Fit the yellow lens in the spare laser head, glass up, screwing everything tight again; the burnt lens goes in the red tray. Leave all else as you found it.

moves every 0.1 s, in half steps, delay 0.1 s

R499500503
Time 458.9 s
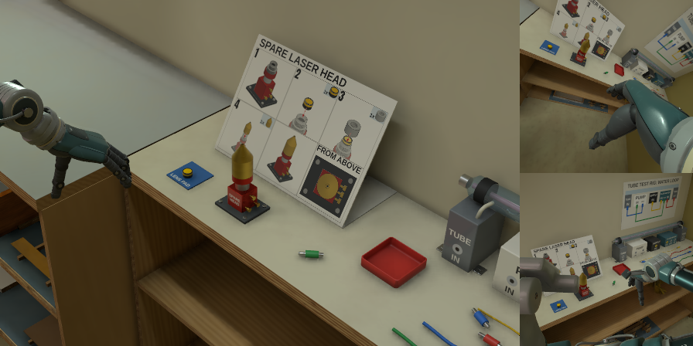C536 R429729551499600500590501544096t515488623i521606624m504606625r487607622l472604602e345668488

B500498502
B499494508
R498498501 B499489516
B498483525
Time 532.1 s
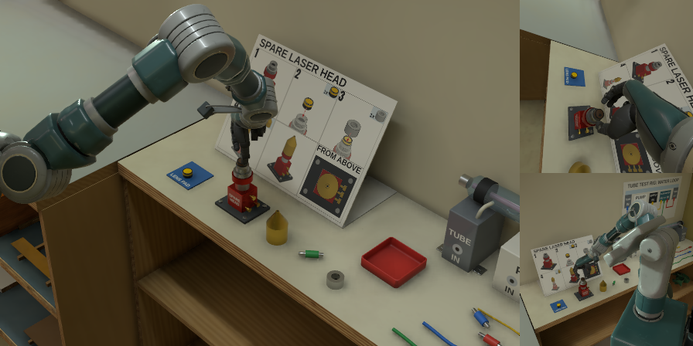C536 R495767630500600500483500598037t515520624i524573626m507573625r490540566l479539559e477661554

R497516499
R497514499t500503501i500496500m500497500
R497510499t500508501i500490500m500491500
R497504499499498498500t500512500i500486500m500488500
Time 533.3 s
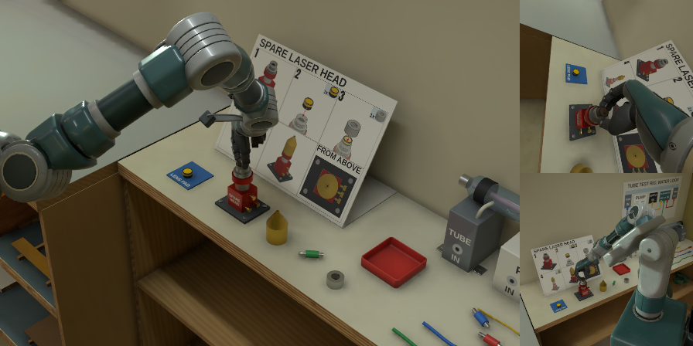C536 R495772630500600499481501598017t514530624i524563626m506563625r490540563l478539557e480664555

R501478493500502500500t502509498m500494498l501501498
R520470481500508500500t502510497i498491497r500501497l501501498
R543470468500518500500t502512497i498491497l500500498
R568484454500528500500t502514496i498490497r500501498l500500498
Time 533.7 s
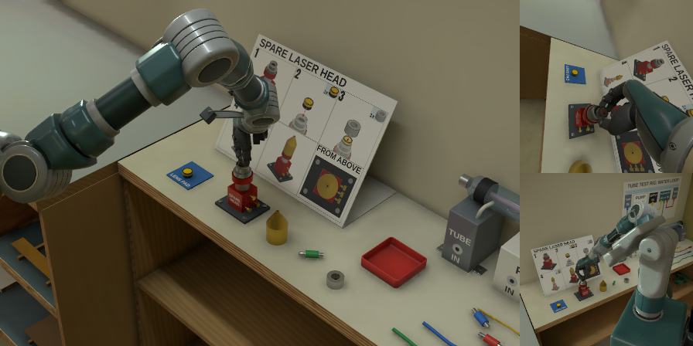C536 R497768628500600499484501599016t515530624i525562626m506561625r490540560l479540555e478661553

R584502445500534500500
R592514439500538500500m500496498r500501498l500501498
R593518437499538498500
R593518437499536498500
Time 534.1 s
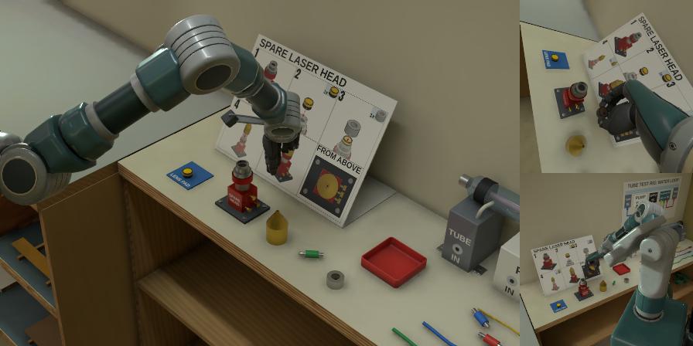C536 R514768618499600500507500600016t514530624i525562626m506561625r490541558l479541553e480662547

R591518438500536500500r499501499l500501499
R591518438500538500500
R591518438499538498500
R589518438499538498500
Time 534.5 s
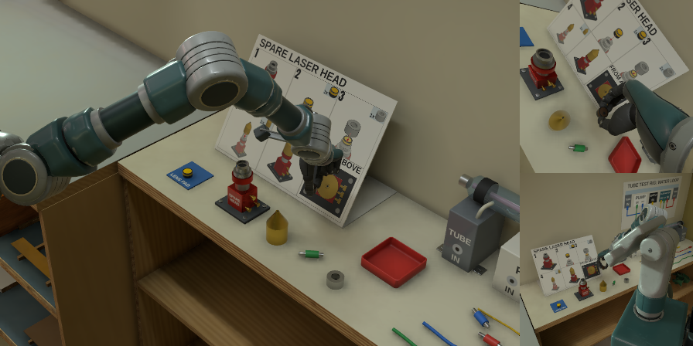C536 R534772605499600500533501594016t514530624i525562626m506561624r490542557l478542551e483667542

R589518438499538498500
R591520436500536500500
R591522438500536500500
R588530439499536498500
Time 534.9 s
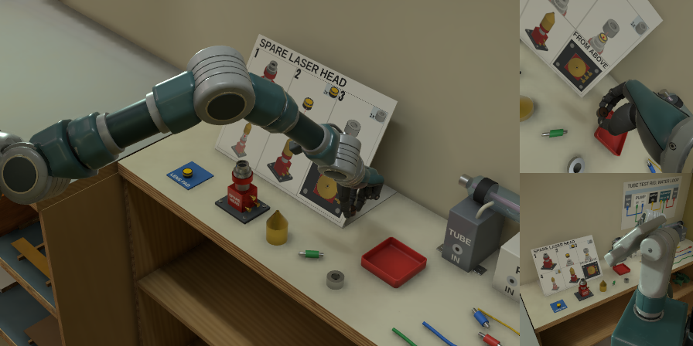C536 R554776593499600499557501582016t514530624i525562626m506561624r490542556l478542551e487673543

R580536447499532498500
R554540463501524497500
R526538479501514497500
R507522491
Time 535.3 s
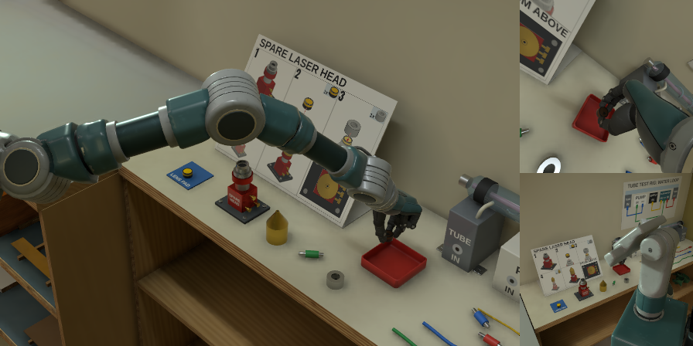C536 R570784582499600499574501567016t514530624i525562626m506561624r490542556l478542551e491685545

R499504496
hold
hold
hold
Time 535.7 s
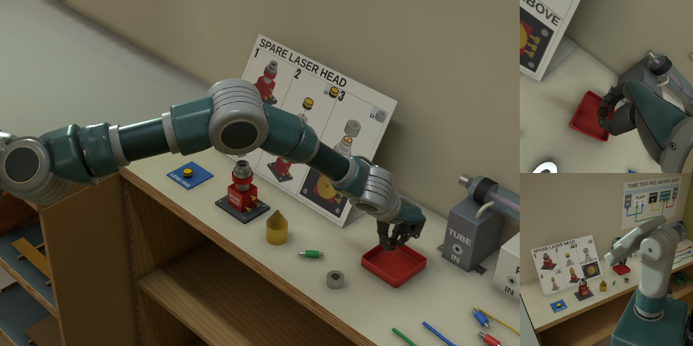C536 R572787581500600500576500566016t514530624i525562626m506561624r490542556l478542551e492688545

hold
R495518504
R496538506
R497552503
R496548500
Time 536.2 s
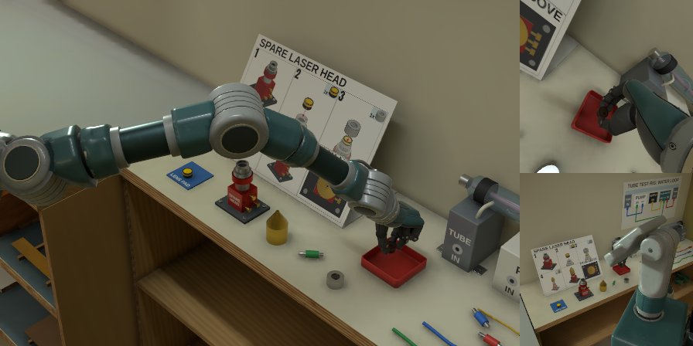C536 R572791582500600500575500566016t514530624i525562626m506561624r490542556l478542551e493692546

R495534498
R497518497
R495506498
R495502498t502511497i498492497m500497499r500501499
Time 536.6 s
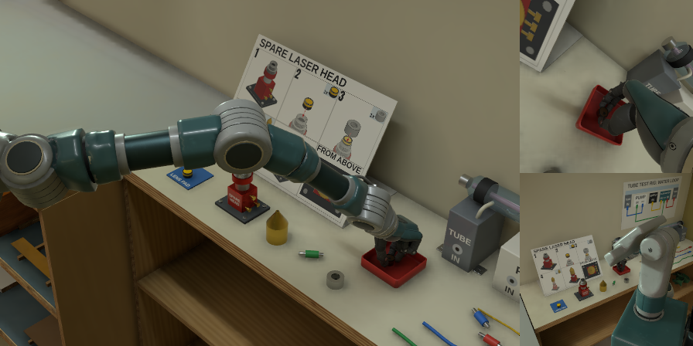C536 R572799582500600500575500566016t514530624i525562626m506561624r490542556l478542551e494698545

Rt501504499i499497499m500499500r500500499
R495500498500498500500t500499500i500501500m500501500r500499500
Rt500499500i500502500m500502500r500500501
Rt500498500i500502500m500502500
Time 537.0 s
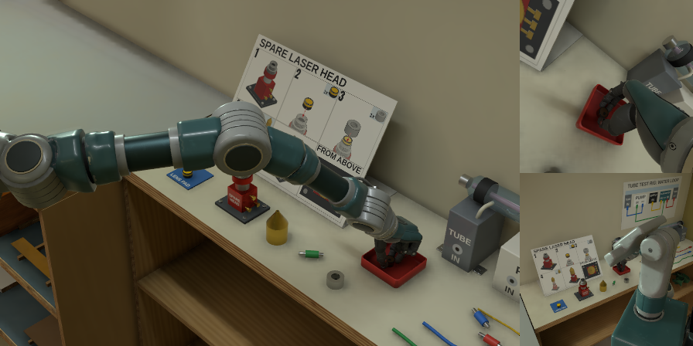C536 R572800582500600500575500566017t514529624i524562626m506561625r490542556l478542551e494699545

R495496498500498500500t500498500i500502500m500503500
Rt500494500i500507500m500506500r500499501l500499501
Rt501495500i500509499m500507500r500498504
R496496500t501497500i499506499r500499504l500499504
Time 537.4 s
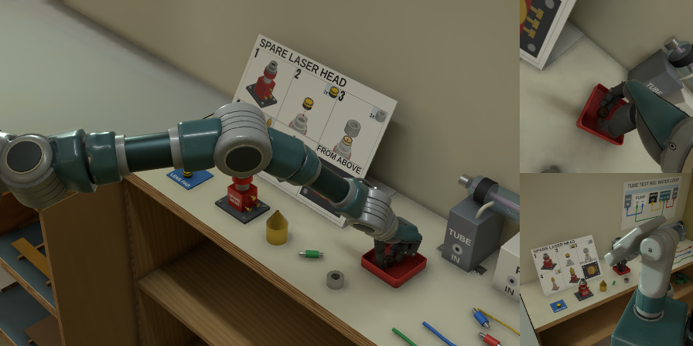C536 R572800582500600500574500567024t514526624i524566626m506565625r490542557l478542551e494699545

Ri499502500m500503501r500499503l501498506
Ri500499500r500500502
Rr500500502l500500503
Ri500499500r500500502l500500502
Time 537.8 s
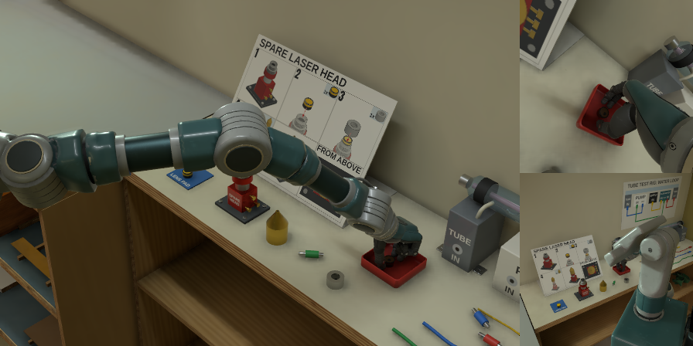C536 R572800582500600500574500567033t515523624i524571625m506570625r490541561l478540557e494699545

Rr500500502
R495494498r500500502
Rr500500502l501500501
Rr500500502
hold
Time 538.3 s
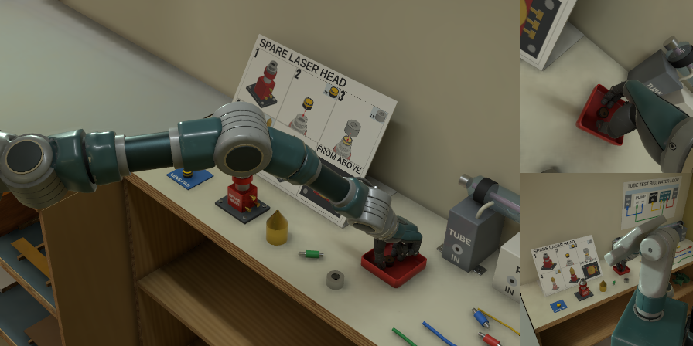C536 R572800582500600500574500567032t515523624i524570625m506571626r490541565l479540559e494699545

Rl500499500
R495482498
R495456498
R492426501t500497500i500503500m500503500
R488402503500498500500
